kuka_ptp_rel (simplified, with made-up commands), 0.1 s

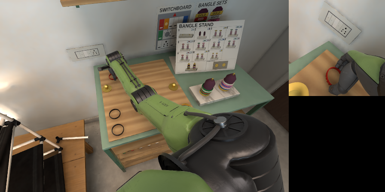R joints 48 8 48 -59 8, 729 -253 23, 0 0 -100, 98 -22 0, 55, tips 15 12 124, 21 82 126, 4 81 125, -12 77 122. Torso joints 659. Base. Head -37 53. Camera 109 -44 626, 48 -36 -80, -60 -80 0

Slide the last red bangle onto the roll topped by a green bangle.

PTP_REL {A1 -0.03, A2 0.21, A3 2.66, A4 -2.84, A5 0.74}
GRIP(39.3)
SET_middle({middle_x 0.0, middle_y -1.0, middle_z 0.8})
SET_ring({ring_x 0.0, ring_y -1.2, ring_z 0.0})
